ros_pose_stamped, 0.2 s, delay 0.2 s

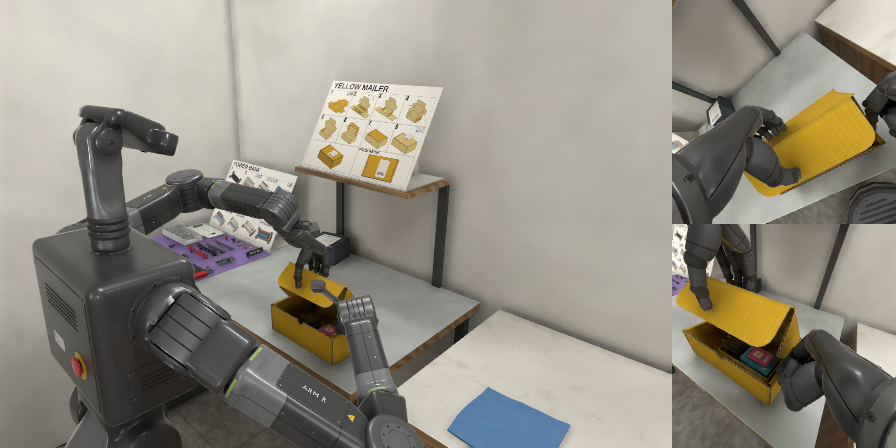R 447 -118 89, 3 53 -85, 96 22 17, 0, tips 21 44 81, 17 48 123, 6 44 74, -10 40 67, -22 39 60. L 474 17 165, -13 0 -99, -99 1 13, 64, tips 15 -8 124, 21 -87 125, 4 -87 125, -12 -85 121, -27 -87 109. Base. Camera -276 -806 720, 67 66 -34, 70 -72 0
right_pose: {position: {x: 0.4473, y: -0.1185, z: 0.0894}, orientation: {x: -0.583, y: -0.765, z: -0.227, w: 0.155}}
right_gripper: {position: 0.0000}
right_thumb: {thumb_x: 0.0214, thumb_y: 0.0440, thumb_z: 0.0805}
right_index: {index_x: 0.0173, index_y: 0.0484, index_z: 0.1234}
right_middle: {middle_x: 0.0058, middle_y: 0.0436, middle_z: 0.0744}
right_ring: {ring_x: -0.0100, ring_y: 0.0399, ring_z: 0.0666}
right_little: {little_x: -0.0223, little_y: 0.0387, little_z: 0.0601}
left_pose: {position: {x: 0.4742, y: 0.0167, z: 0.1653}, orientation: {x: 0.704, y: -0.708, z: -0.046, w: 0.043}}
left_gripper: {position: 0.0644}
left_thumb: {thumb_x: 0.0149, thumb_y: -0.0077, thumb_z: 0.1244}
left_index: {index_x: 0.0209, index_y: -0.0874, index_z: 0.1254}
left_middle: {middle_x: 0.0041, middle_y: -0.0870, middle_z: 0.1249}
left_ring: {ring_x: -0.0124, ring_y: -0.0847, ring_z: 0.1214}
left_little: {little_x: -0.0273, little_y: -0.0865, little_z: 0.1093}
base: {forward: 0.0000, left: 0.0000, turn_left: 0.000}

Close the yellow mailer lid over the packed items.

right_pose: {position: {x: 0.4466, y: -0.1194, z: 0.0735}, orientation: {x: -0.587, y: -0.764, z: -0.214, w: 0.158}}
right_thumb: {thumb_x: 0.0220, thumb_y: 0.0434, thumb_z: 0.0812}
right_index: {index_x: 0.0154, index_y: 0.0533, index_z: 0.1258}
right_middle: {middle_x: 0.0058, middle_y: 0.0436, middle_z: 0.0743}
right_ring: {ring_x: -0.0100, ring_y: 0.0399, ring_z: 0.0665}
right_little: {little_x: -0.0223, little_y: 0.0389, little_z: 0.0604}
left_pose: {position: {x: 0.4697, y: 0.0164, z: 0.1451}, orientation: {x: 0.705, y: -0.709, z: 0.027, w: -0.028}}
left_gripper: {position: 0.0419}
left_thumb: {thumb_x: 0.0150, thumb_y: -0.0177, thumb_z: 0.1243}
left_index: {index_x: 0.0208, index_y: -0.0834, index_z: 0.1253}
left_middle: {middle_x: 0.0041, middle_y: -0.0842, middle_z: 0.1249}
left_ring: {ring_x: -0.0124, ring_y: -0.0815, ring_z: 0.1213}
left_little: {little_x: -0.0272, little_y: -0.0831, little_z: 0.1093}
base: {forward: 0.0001, left: 0.0001, turn_left: 0.000}
